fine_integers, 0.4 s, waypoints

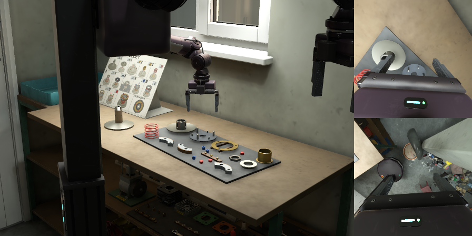R 343 -494 1227, 0 0 -100, 0 -100 0, 110. L 473 504 903, 5 1 -100, 86 -51 4, 110. Base. Camera -236 -1201 1466, 31 90 -31, 94 -33 0
34341,-49423,122724,-31413,-5,33,11000,47344,50395,90301,27092,15540,817,11000,0,0,0

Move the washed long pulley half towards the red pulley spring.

34335,-49420,122712,-31411,-3,15,11000,47709,55687,91397,24678,19959,3752,11000,2,-7,-3
